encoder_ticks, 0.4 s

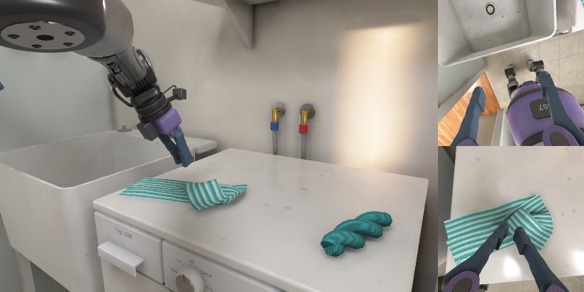R joints 105 58 -115 103 -112 62 66, 575 -355 88, 47 -11 -88, -22 -97 0, 12. L joints 116 30 -91 112 -64 93 -97, 375 93 252, 0 0 -100, 0 -100 0, 100. Torso joints 218. Camera 107 -800 273, 78 58 -24, 59 -81 -2
3240,2710,740,3225,773,2752,2797,12,3370,2387,1017,3320,1316,3106,939,100,218

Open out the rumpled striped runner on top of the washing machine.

3225,2609,737,3170,774,2842,3024,12,3369,2387,1017,3321,1316,3106,940,100,219
